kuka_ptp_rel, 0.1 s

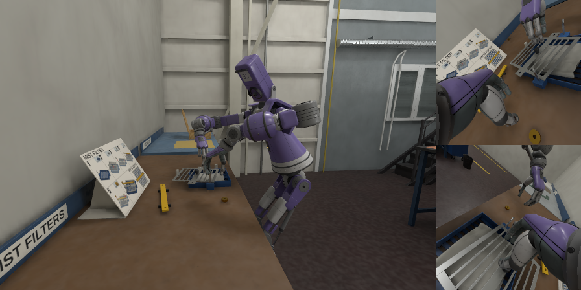R joints 102 24 -82 95 98 -63 -32, 447 63 131, -1 -3 -100, -14 99 -2, 43, tips 15 18 124, 24 76 125, 6 77 125, -10 40 66. L joints 48 101 -39 125 90 -36 -1, 403 328 138, 0 0 -100, -87 50 0, 46, tips 15 -16 124, 21 -77 125, 4 -77 126, -13 -78 122. Torso joints 446. Base. Camera 483 1318 465, -9 -98 -19, -100 9 0

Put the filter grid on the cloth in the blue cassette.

R: PTP_REL {A1 0.03, A2 0.35, A3 -0.27, A4 0.10, A5 -2.19, A6 1.40, A7 3.93}
R: GRIP(43.7)
L: GRIP(45.9)
